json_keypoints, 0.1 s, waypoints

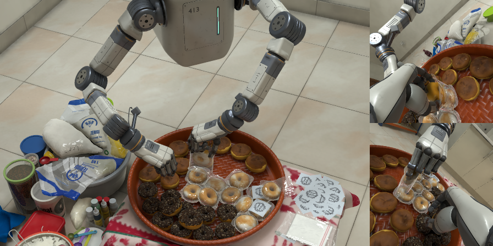R 411 -240 102, 9 14 -99, 56 81 17, 5, tips 15 32 124, 16 61 125, 6 44 74, -10 40 66, -21 39 60. L 381 -117 114, 6 -19 -98, 48 87 -14, 21, tips 16 -18 125, 21 -75 126, 5 -33 89, -10 -41 64, -21 -39 58. Camera 1648 -542 1472, -70 21 -68, 32 95 -4
{"right": {"points": [400.3, -257.1, 219.8, 404.4, -250.4, 99.4, 418.5, -229.9, 103.7], "thumb": [15.0, 32.3, 124.4], "index": [15.6, 61.4, 125.3], "middle": [6.3, 43.8, 74.5], "ring": [-9.6, 40.5, 66.0], "little": [-21.5, 39.1, 59.8]}, "left": {"points": [373.9, -95.0, 231.9, 390.7, -99.5, 111.4, 370.9, -135.4, 117.1], "thumb": [15.8, -17.7, 124.5], "index": [20.9, -75.0, 125.6], "middle": [5.3, -33.2, 88.7], "ring": [-9.7, -40.6, 64.0], "little": [-20.9, -39.1, 57.8]}}

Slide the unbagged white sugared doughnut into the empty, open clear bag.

{"right": {"points": [400.0, -257.6, 219.8, 404.4, -250.2, 99.4, 418.5, -230.1, 103.8], "thumb": [15.2, 32.4, 124.8], "index": [15.1, 61.7, 125.7], "middle": [6.2, 43.9, 74.5], "ring": [-9.6, 40.5, 66.1], "little": [-21.1, 39.1, 60.2]}, "left": {"points": [373.9, -96.6, 230.2, 390.7, -99.6, 109.6, 370.9, -135.5, 114.9], "thumb": [15.3, -15.5, 124.4], "index": [20.9, -77.0, 125.6], "middle": [5.3, -33.1, 88.7], "ring": [-9.7, -40.7, 64.4], "little": [-21.2, -39.2, 58.9]}}
